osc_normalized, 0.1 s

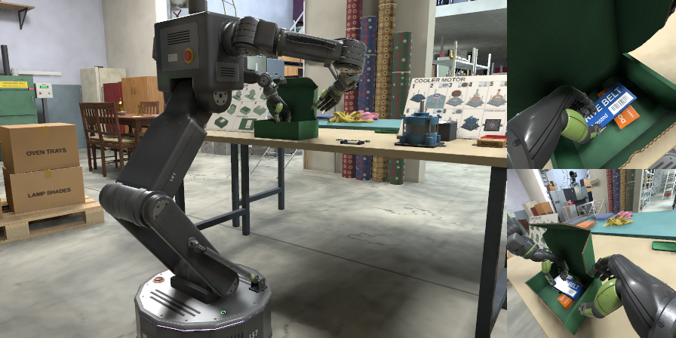R 544 -146 928, -17 74 -65, 95 30 10, 60, tips 15 9 124, 21 84 125, 4 84 125, -12 85 122, -28 87 109. L 547 40 838, -28 -17 -94, -95 16 26, 24, tips 15 -27 124, 21 -66 126, 4 -66 125, -13 -67 122, -28 -69 109. Base. Camera -918 -1080 968, 74 65 -18, 66 -75 -1

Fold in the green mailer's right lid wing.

[-0.085, -0.051, 0.029, -0.030, -0.003, -0.007, 0.21, 0.000, 0.037, 0.000, -0.001, -0.038, 0.000, 0.000, -0.038, 0.000, 0.000, -0.038, 0.000, 0.000, -0.034, 0.000, -0.032, 0.007, 0.105, -0.006, -0.053, -0.026, -0.14, 0.000, 0.056, 0.000, 0.000, -0.056, 0.000, 0.002, -0.059, -0.009, 0.004, -0.064, -0.003, 0.000, -0.047, 0.000, 0.000, 0.000, 0.000]
